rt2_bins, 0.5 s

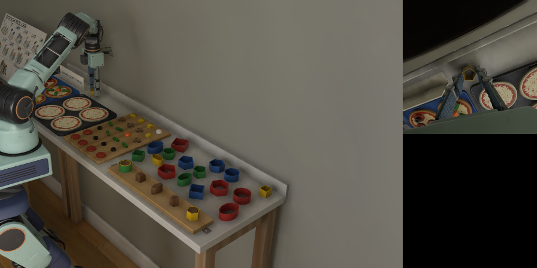R 499 458 28, -1 1 -100, -1 -100 -1, 35. Base. Camera -334 -1490 968, 52 71 -48, 82 -57 5

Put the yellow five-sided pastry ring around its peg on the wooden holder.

0 126 117 160 128 128 131 201 128 128 128
